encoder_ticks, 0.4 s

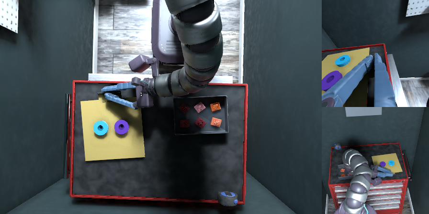R joints 26 28 -26 20 -64 24 -14, 524 -307 36, 9 -94 -33, -100 -10 1, 5. Torso joints 424. Camera 584 -50 1039, -1 -5 -100, -3 100 -5
2342,2367,1752,2280,1315,2317,1890,5,424

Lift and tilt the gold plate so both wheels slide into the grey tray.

2327,2356,1752,2287,1337,2311,1891,0,424
